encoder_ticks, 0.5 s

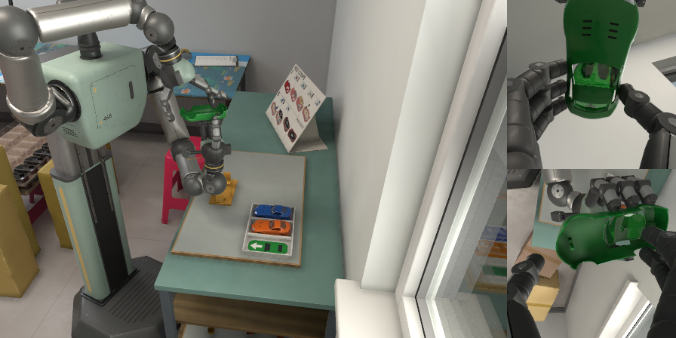R joints 149 25 -105 111 -65 42 140, 443 -27 482, 20 20 -96, 68 67 28, 104, tips 0 -62 145, 23 60 147, 0 60 147, -23 99 132. L joints 21 -1 -46 89 54 72 54, 477 27 443, -2 4 100, 69 -72 5, 52, tips 0 37 144, 23 -31 146, 0 -33 146, -23 -32 146. Torso joints 772. Base. Camera 1099 -900 995, -39 74 -55, 88 47 2
3748,2336,851,3311,1308,2529,3646,104,0,-62,145,23,60,147,0,60,147,-23,99,132,2282,2039,1526,3056,2662,2865,2659,52,0,37,144,23,-31,146,0,-33,146,-23,-32,146,772,0,0,2048

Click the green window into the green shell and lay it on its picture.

3694,2383,852,3417,1367,2406,3714,104,0,-62,145,23,59,146,0,60,147,-23,103,129,2281,2038,1526,3056,2662,2866,2659,37,0,2,132,23,-13,142,0,-13,141,-23,-12,141,773,0,0,2048
